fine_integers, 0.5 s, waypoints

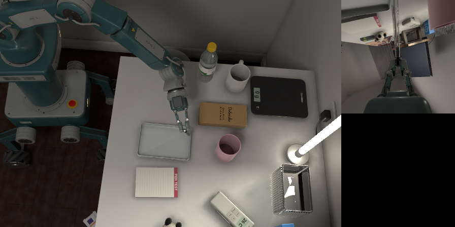R 619 -369 153, 19 -92 -33, 97 12 21, 9. Base. Camera 526 -779 1239, 4 39 -92, 100 -4 3
61932,-36935,15289,14209,13905,-7603,897,0,0,0

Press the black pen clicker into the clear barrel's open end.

64324,-34339,15605,10587,15098,-8448,0,-7,-2,0
